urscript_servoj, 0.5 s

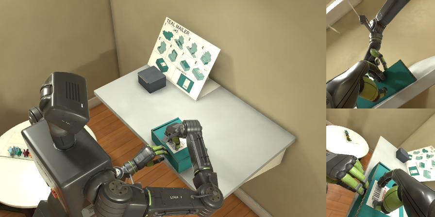R joints 64 26 -70 93 79 -62 -20, 467 10 886, 1 1 -100, 19 98 1, 43, tips 14 17 125, 23 75 125, 7 75 125, -10 40 66, -21 39 59. L joints -4 17 -55 107 85 50 -84, 410 9 846, 87 -11 -47, -47 7 -88, 20, tips 15 -28 125, 23 -63 125, 6 -64 125, -10 -40 66, -22 -39 59. Torso joints 414. Base. Camera -168 -710 2047, 45 55 -70, 77 -64 -1
servoj([1.1086, 0.4617, -1.2294, 1.6310, 1.3744, -1.0840, -0.3545]) # right
rq_move(141) # right
set_thumb([0.014, 0.017, 0.125]) # right
set_index([0.023, 0.075, 0.125]) # right
set_middle([0.007, 0.075, 0.125]) # right
set_ring([-0.010, 0.040, 0.066]) # right
set_little([-0.021, 0.039, 0.059]) # right
servoj([-0.0671, 0.2937, -0.9657, 1.8629, 1.4921, 0.8746, -1.4649]) # left
rq_move(202) # left
set_thumb([0.015, -0.028, 0.125]) # left
set_index([0.023, -0.063, 0.125]) # left
set_middle([0.006, -0.064, 0.125]) # left
set_ring([-0.010, -0.040, 0.066]) # left
set_little([-0.022, -0.039, 0.059]) # left
set_torso([0.414])
set_base([0.000, 0.000, 0.0000])

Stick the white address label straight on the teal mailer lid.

servoj([1.1056, 0.4636, -1.2260, 1.6295, 1.3838, -1.0861, -0.3564]) # right
rq_move(175) # right
set_thumb([0.017, 0.026, 0.125]) # right
set_index([0.023, 0.066, 0.125]) # right
set_middle([0.006, 0.066, 0.125]) # right
set_little([-0.022, 0.039, 0.059]) # right
servoj([-0.0642, 0.2930, -0.9632, 1.8612, 1.4959, 0.8720, -1.4665]) # left
rq_move(193) # left
set_thumb([0.016, -0.028, 0.125]) # left
set_index([0.024, -0.068, 0.126]) # left
set_middle([0.006, -0.066, 0.126]) # left
set_little([-0.021, -0.039, 0.059]) # left
set_base([0.000, 0.000, 0.0001])
